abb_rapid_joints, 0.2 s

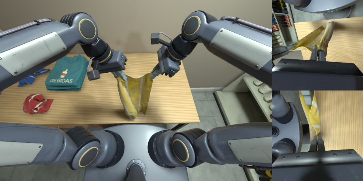R joints -14 -1 12 108 6 70 -67, 325 -70 1216, 0 44 -90, 100 1 0, 2. L joints -33 -1 -1 109 2 71 -158, 307 54 1220, 0 -39 -92, 15 91 -38, 2. Torso joints 594. Base. Head 0 60. Camera 36 0 1591, 50 0 -87, 0 -100 0
T_ROB_R: MoveAbsJ [-13.6,-0.8,11.5,108.2,5.8,70.2,-67.3], vmax, fine, tool0;
T_ROB_R: g_MoveTo 1.9;
T_ROB_L: MoveAbsJ [-33.4,-1.2,-1.5,108.9,2.4,70.6,-157.7], vmax, fine, tool0;
T_ROB_L: g_MoveTo 1.9;
Set_torso [594.0];
Set_base [0.0,0.0,0.0];
Set_head [-0.1,60.3];

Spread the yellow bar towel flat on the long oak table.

T_ROB_R: MoveAbsJ [-12.2,4.1,10.3,108.0,4.6,66.0,-69.8], vmax, fine, tool0;
T_ROB_R: g_MoveTo 0.0;
T_ROB_L: MoveAbsJ [-31.1,3.2,-3.4,109.2,2.9,66.2,-162.1], vmax, fine, tool0;
T_ROB_L: g_MoveTo 0.0;
Set_base [0.0,0.1,0.0];
Set_head [0.0,60.3];
